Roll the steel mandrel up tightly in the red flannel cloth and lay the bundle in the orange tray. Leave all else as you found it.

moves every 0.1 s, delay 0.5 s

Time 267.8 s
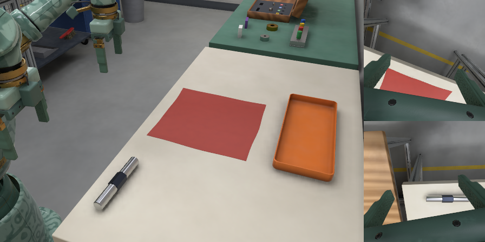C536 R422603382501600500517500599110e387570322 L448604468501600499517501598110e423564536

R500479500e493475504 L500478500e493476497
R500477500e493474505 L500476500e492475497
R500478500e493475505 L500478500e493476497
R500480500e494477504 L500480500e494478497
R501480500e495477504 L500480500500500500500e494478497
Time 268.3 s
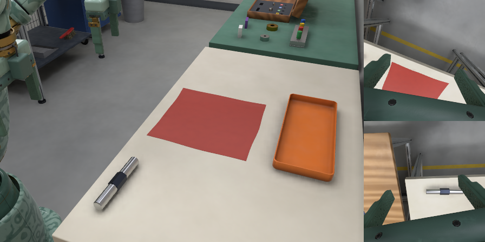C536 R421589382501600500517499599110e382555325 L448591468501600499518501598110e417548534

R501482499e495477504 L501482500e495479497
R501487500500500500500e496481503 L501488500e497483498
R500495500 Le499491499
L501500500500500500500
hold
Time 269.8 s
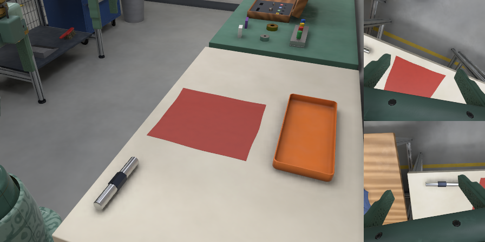C536 R422574382501600501517499599110e377535328 L449576468500600499517501598110e412529532

B514513492
B516515491
B517517490
L500500500 B519519489
B520520488
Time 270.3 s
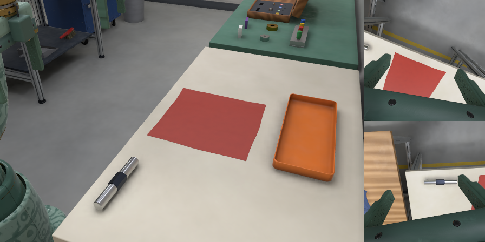C536 R426574384501600500519499598110e379535330 L454576470500600499519501598110e418529533

B522521488
B523522487
B524523486
B524523486
B525524486
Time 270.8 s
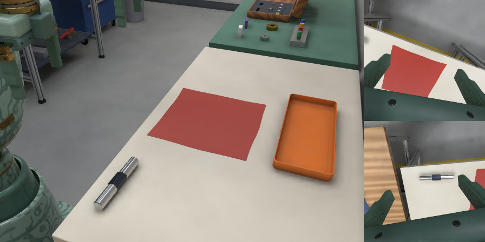C536 R434574387501600500522499597110e385535335 L465576472500600499523501597110e431529536

B526525485
B527525485
B527526484
B527526484
B527526484
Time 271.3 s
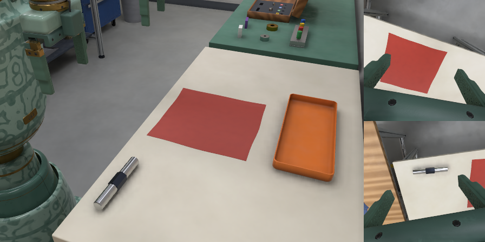C536 R446574391501600500527499596110e394535341 L481576474500600499528501596110e449529540

B527526485
B526526485
B526525485
B526525485
B525524486
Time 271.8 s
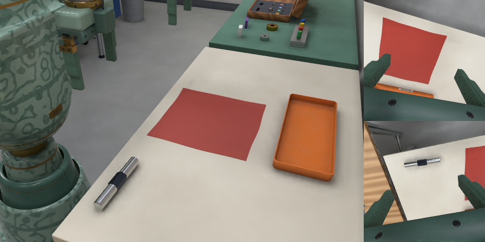C536 R459574395501600500533499595110e404535348 L499576475500600499533501594110e470529543

B524523487
B523522487
B521521487
B520520488
B519518489
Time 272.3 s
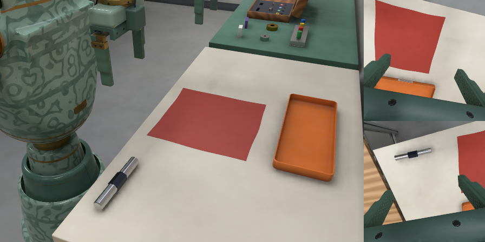C536 R472574398501600500538499593110e415535354 L516576476500600499538501592110e492529545

B517517490
B516515491
B514514492
B512512493
B510510494
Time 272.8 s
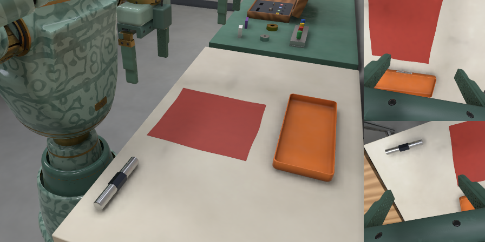C536 R483574400501600500542499591110e424535359 L531576476500600499542501591110e510529546

B509508495
B507507496
B505505498
hold
hold
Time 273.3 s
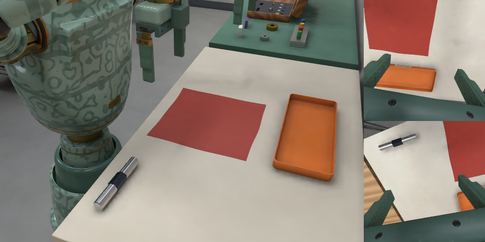C536 R490574401501600500545499589110e430535362 L541576475500600499545501589110e523529546

hold
hold
hold
R495507499500506500497 L495509503500498500493
R490515497500512500500 L490519505500496500479
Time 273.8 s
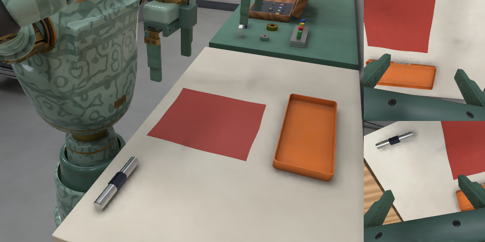C536 R493574401501600500546499589110e433535363 L544576475500600499546501589110e528529546

R485523495500519500493 L484531508500494500500
R482528494500523500490 L481539510500493500485
R480532493500526500500 L479543511500492500500
R480533493500526500495 L478544511500491500485
R479533493500527500500 L478544512500491500500
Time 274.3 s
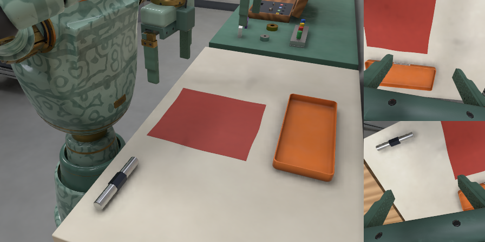C536 R492576401501600500551499586107e433535362 L542578476500600499544501590090e528529547

R479532493500527500494 L479544512500492500487
R479532493500527501500 L479543511500492500500
R479533493500527501495 L481539510500492500494
R480533492500526500500 L485530508500494501500
R480533492500527500495 L489520506500496501500
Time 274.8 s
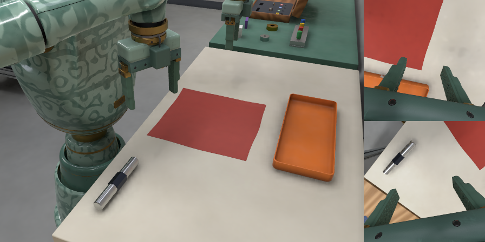C536 R483592397501600500582499557092e425546356 L533600481500600500531500595059e530536553

R479533493500527500500 L494510503
R479534493500526500495
R480536493500525500500
R483537494500523500500
R488532496500516500500
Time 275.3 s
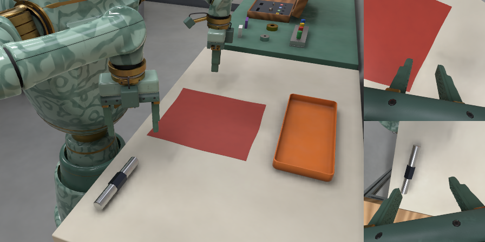C536 R472610393501600500599500510076e415557351 L523620486500600500518500598040e533545556

R493524498500508500500
R497513500
hold
hold
hold
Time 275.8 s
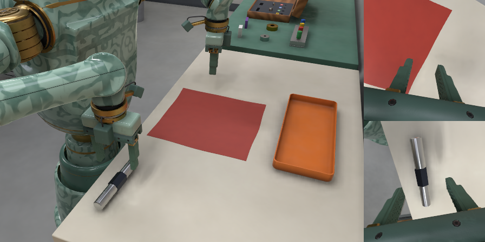C536 R462629389500600500594500466071e403568349 L522621486500600500517500599040e533546556

hold
R500507500500501500494
R500514500500501500487
R499519501
R499520501500500500496
R500518501
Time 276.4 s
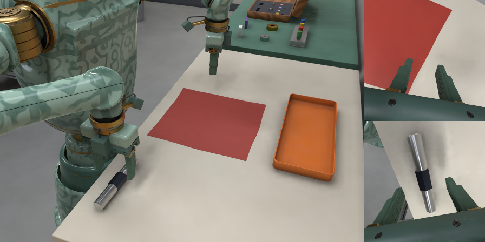C536 R461634389500600500592500462071e401571349 L523621486500600500517500599040e533546556

R500513500
R499507500
hold
R500500501
R500500501500500500460
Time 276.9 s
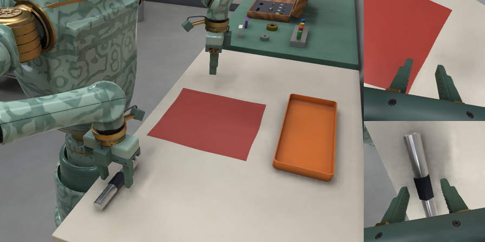C536 R461642389500600500592500461054e402573349 L523621486500600500517500599040e533546556

R500500500500500500460
R500500500500500500460
R500499500500500500470
hold
hold
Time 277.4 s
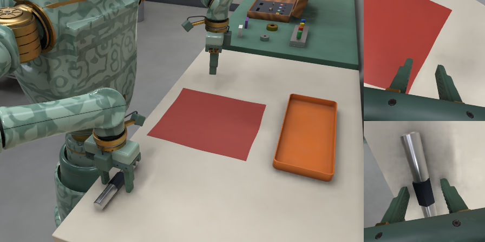C536 R461645389500600500592500461054e403575350 L523621486500600500517500599040e533546556

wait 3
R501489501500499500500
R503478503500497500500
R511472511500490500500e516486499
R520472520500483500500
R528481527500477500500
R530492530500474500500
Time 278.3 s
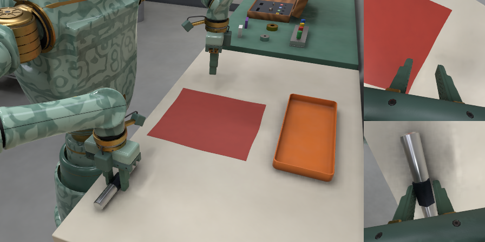C536 R461645389500600500592500461029e403575350 L523621486500600500517500599040e533546556

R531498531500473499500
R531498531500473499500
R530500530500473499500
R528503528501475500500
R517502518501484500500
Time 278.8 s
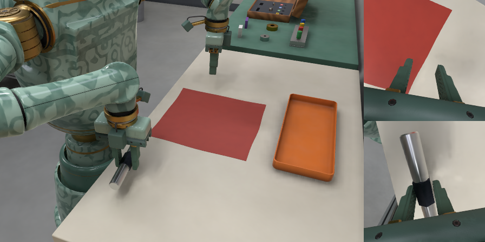C536 R469634396499600500599501483029e415569350 L523621486500600500517500599040e533546556

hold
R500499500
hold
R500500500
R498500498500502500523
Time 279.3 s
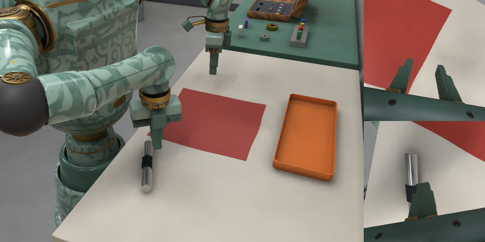C536 R485634412499600499595501531000e440568357 L523621486500600500517500599040e533546555

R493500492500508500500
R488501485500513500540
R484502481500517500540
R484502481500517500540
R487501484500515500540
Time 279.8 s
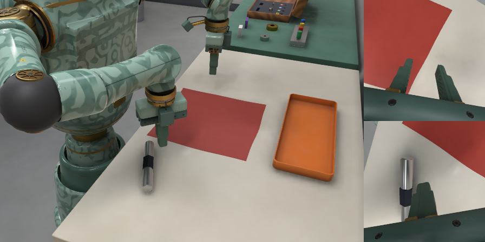C536 R487634414500600500593500536000e442568358 L523621486500600500517500599040e533546556

R491501489499511500530
R495500494
R498500498500501500500
hold
hold
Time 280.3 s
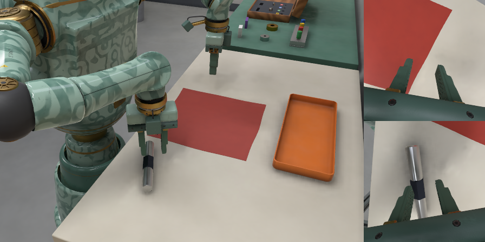C536 R481635406500600500599500514040e432569354 L523621486500600500517500599040e533546556

R499510501500500500491
R499520501500499500484
R499524501
R500520500
R499512500
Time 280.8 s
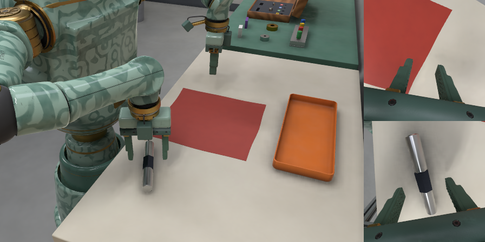C536 R478635403500600500600500504070e428570352 L523621486500600500517500599040e533546556

hold
R499501500500500500460
R499501500500500500460
R499501500500499500471
hold
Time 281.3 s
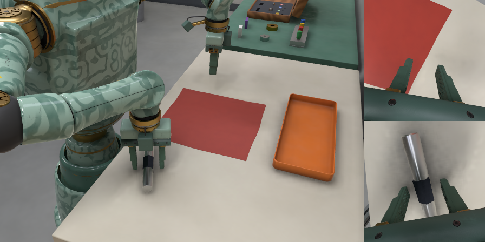C536 R478644403500600500600500505054e429574353 L523621486500600500517500599040e533546556

hold
hold
R501490501
R503480503500498500500
R511472511500491500500
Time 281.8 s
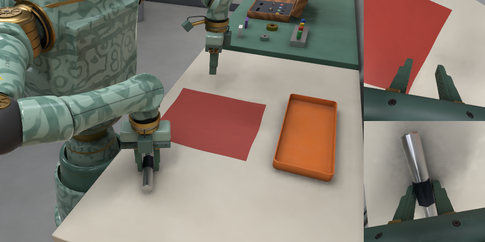C536 R478645403500600500600500505029e429575353 L523621486500600500517500599040e533546556

R518471519500483500500
R524480526500478500500
R527491529500475500500
R528498530500474500500
R528498529500474499500
R528498529500474499500
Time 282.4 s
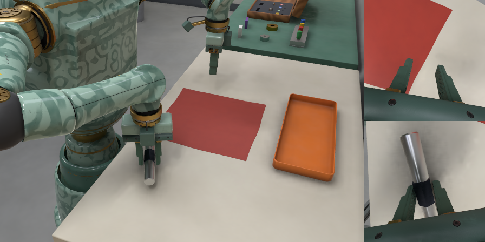C536 R480639405500600500599500511029e431571353 L523621486500600500517500599040e533546556

R528498530500474499500
R528499530501474500500
R528499529501474500500
R527503528500474499500
R525507526500476499500
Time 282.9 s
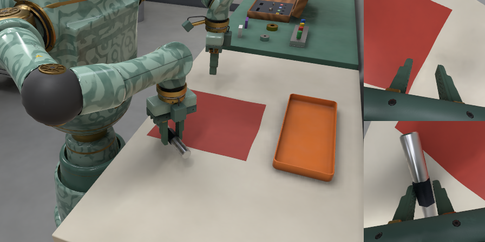C536 R494635419499600500585501553029e451567363 L523621486500600500517500599040e533546555

R517512519500484499500
R509514510500492499500
R502510503
R500502500501499500500
hold
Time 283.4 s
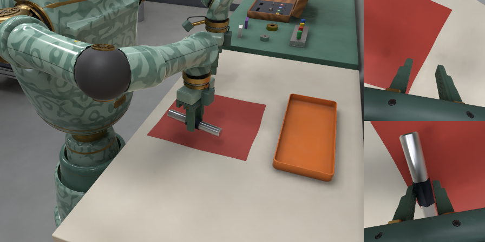C536 R508636435499600500551501586029e467565378 L523621486500600500517500599040e533546555

R500497500500500500500
R499498500
R499501501
R500505502
R500506502
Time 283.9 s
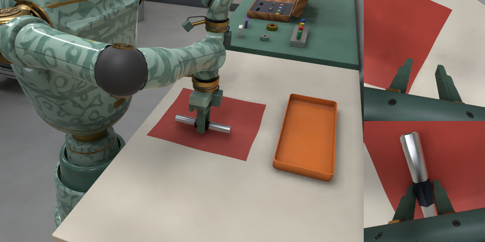C536 R513641440500600500536500593029e472569385 L523621486500600500517500599040e533546556

R500507502500500500516
hold
hold
hold
hold
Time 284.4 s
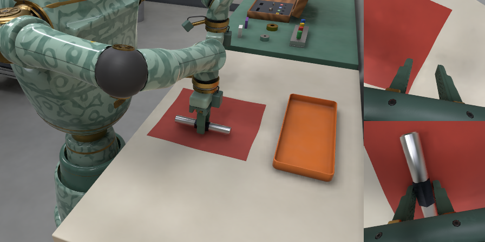C536 R513643441500600500536500593029e472569385 L523621486500600500517500599040e533546556

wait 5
R503492498 L492502492
R508483495500500500497 L483506482
R516478488 L473510471
R522478481500500500493 L467512465
R525486472 L464513462
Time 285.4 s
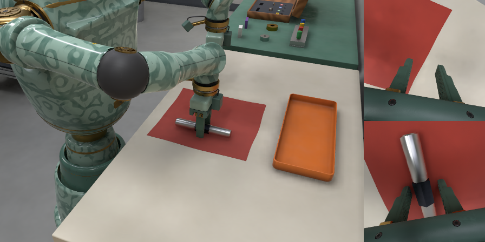C536 R514645441500600500536500593045e472571385 L523621486500600500517500599040e533546556

R526496465500500499493 L463514460
R522506464 L464513458499501500500
R517511466 L465513457499503500494
R509515476499500500500 L469512455499507500500
R502515486 L473511453499509500489
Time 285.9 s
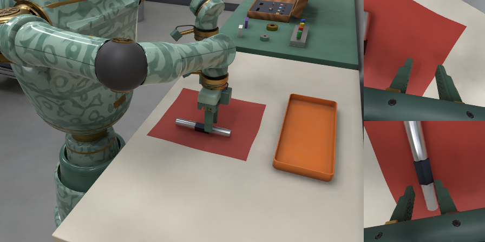C536 R520637436500600500536500593035e472566385 L513625475500600500517500599040e536544539

R499510494 L477513453499511500500
R499503498500500499497 L481516456499511500500e483523460
L487519468499508500500e488525472
R500499501500500500500 L493519482499504500500
L498513493
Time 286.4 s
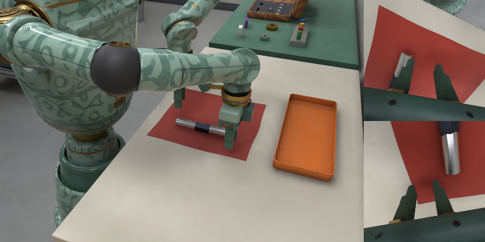C536 R530640420500600500536500593028e471568383 L495633453500600501522499598034e532547508

L499505498499501500497
L500500500499500500497
hold
hold
hold
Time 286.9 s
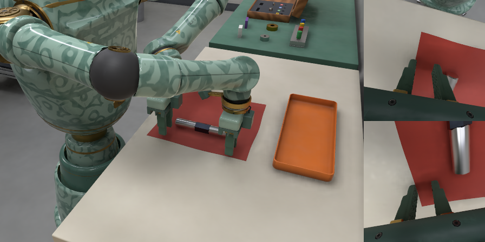C536 R530642418500600500536500593025e470569383 L486641434499600501536500593028e524557489

R499501500 L499500502
R499503500 L497502504
R499504500 L496504504
R500504500 L497504503
R500505500 L499504501
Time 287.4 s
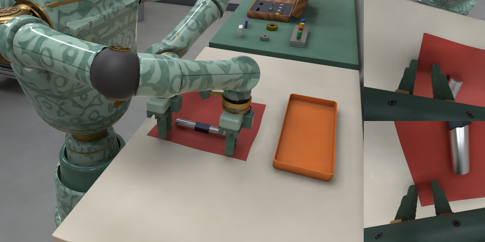C536 R530642418500600500536500593025e470569383 L486643434499600500536500593025e524559489

R499505500 L500504500
R499505501 L500504500
R499506500 L500504500
L500504500
R499505500 L500505501
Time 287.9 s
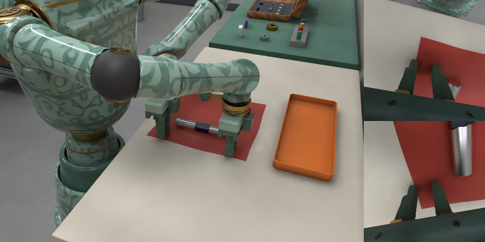C536 R530644418500600500536500593025e470570383 L485644435499600500536501593025e524559489

hold
hold
hold
L500504501
R499505501500500500494 L501503501500500500495
